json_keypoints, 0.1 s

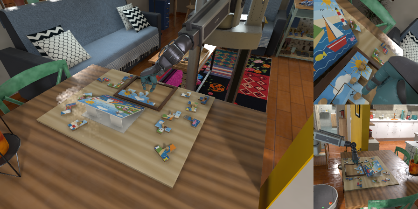R 538 -254 71, 2 -3 -100, -4 -100 3, 7, tips 15 29 122, 15 66 123, 6 36 87, -9 31 78, -19 32 70. Base. Camera 1240 93 596, -72 -31 -63, -39 92 0
{"arm": {"points": [536.1, -250.1, 190.6, 539.0, -240.7, 70.2, 537.8, -267.7, 71.1], "thumb": [14.8, 29.2, 122.3], "index": [15.2, 66.2, 122.7], "middle": [6.0, 36.2, 87.1], "ring": [-8.8, 31.3, 78.2], "little": [-18.6, 32.0, 70.3]}, "base": [0.0, 0.0, 0.000]}

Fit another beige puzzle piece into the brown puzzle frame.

{"arm": {"points": [548.4, -206.2, 193.2, 550.3, -195.9, 72.9, 550.6, -223.3, 73.7], "thumb": [14.8, 28.9, 122.3], "index": [15.0, 66.4, 123.2], "ring": [-8.4, 31.3, 77.9], "little": [-18.3, 32.1, 70.7]}}
